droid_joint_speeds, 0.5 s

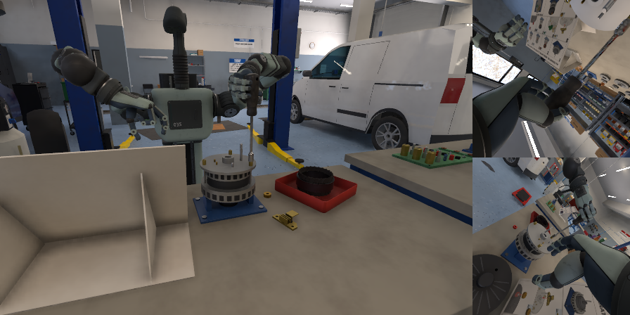R joints 135 35 43 76 8 -62 -83, 551 -138 242, 3 21 -98, 11 97 21, 53, tips 13 7 104, 20 72 105, 6 72 106, -8 34 55. L joints 138 42 61 107 22 18 -140, 624 115 346, 98 17 -13, -16 98 13, 21, tips 21 -20 104, 20 -54 105, 2 -52 104, -10 -47 100. Torso joints 620. Base. Camera 1193 -116 384, -90 30 -33, 31 95 1

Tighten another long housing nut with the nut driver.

[0.00, 0.00, 0.00, 0.00, 0.00, 0.00, 0.00, 0.34, 0.000, 0.000, 0.000, 0.000, 0.000, 0.000, 0.000, 0.000, 0.000, 0.000, 0.000, 0.000, 0.03, -0.17, 0.04, 0.00, 0.31, 0.24, 0.31, 0.93, 0.000, 0.000, 0.000, 0.000, 0.000, 0.000, 0.000, 0.000, 0.000, 0.000, 0.000, 0.000, 0.003, 0.000, 0.001, 0.001]
